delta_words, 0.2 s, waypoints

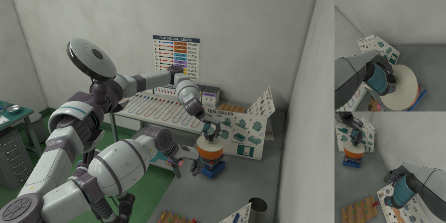R 55 723 727, 0 100 0, 95 0 30, 44, tips 21 26 153, 34 90 155, 9 91 155. L 236 863 1166, 0 100 -2, -90 -1 -43, 35, tips 22 -31 153, 34 -85 154, 9 -86 155. Base. Camera 1127, -2 51 86, 100 3 0

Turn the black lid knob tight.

R up 1 tipaway 0 open 1t500500500i500500500m500500500 L right 1 up 1 away 1 tipaway 1 ccw 4t500500500i500500500 B500500500
